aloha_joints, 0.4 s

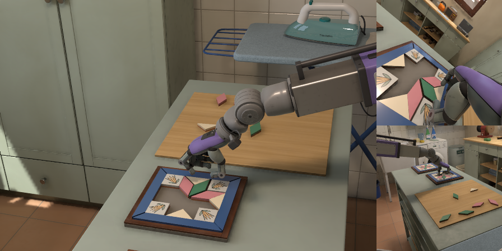R joints -17 74 125 -10 -38 18, 718 198 42, 0 1 -100, 100 9 0, 19, tips 17 21 105, 17 75 105, 6 36 87, -8 31 78, -18 32 69. Torso joints 706. Base. Camera 285 1260 814, 35 -80 -48, -92 -38 -4
[-0.294, 1.296, 0.125, -0.178, -0.664, 0.309, 0.21, 0.017, 0.021, 0.105, 0.017, 0.075, 0.105, 0.006, 0.036, 0.087, -0.008, 0.031, 0.078, -0.018, 0.032, 0.069, 0.706, 0.000, 0.000, 0.000]

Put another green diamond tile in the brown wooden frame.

[-0.170, 1.283, 0.093, -0.217, -0.655, 0.359, 0.23, 0.017, 0.019, 0.106, 0.017, 0.076, 0.105, 0.006, 0.036, 0.087, -0.008, 0.031, 0.077, -0.018, 0.032, 0.070, 0.706, 0.000, 0.000, 0.000]
